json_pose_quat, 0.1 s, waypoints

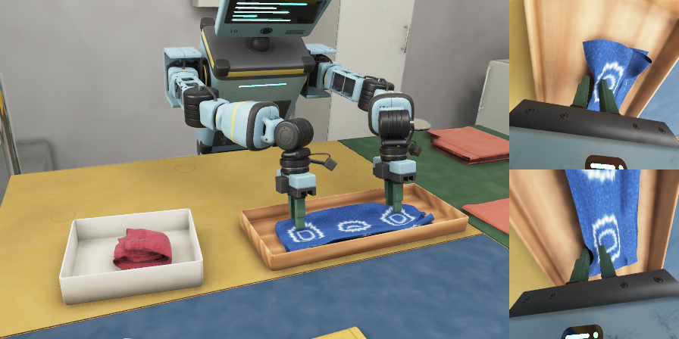R 733 -119 28, 23 0 -97, 97 1 23, 18. L 735 150 30, 23 1 -97, 97 0 23, 18. Base. Camera 1536 -532 546, -86 32 -40, 34 94 2
{"right": {"position": [0.733, -0.119, 0.028], "rotation": [0.081, 0.698, 0.707, 0.081], "gripper": 0.018}, "left": {"position": [0.735, 0.150, 0.030], "rotation": [0.077, 0.702, 0.703, 0.084], "gripper": 0.018}, "base": [0.000, 0.000, 0.000]}

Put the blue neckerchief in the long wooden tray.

{"right": {"position": [0.715, -0.151, 0.030], "rotation": [0.050, 0.701, 0.710, 0.047]}, "left": {"position": [0.717, 0.182, 0.032], "rotation": [0.044, 0.705, 0.706, 0.048]}}
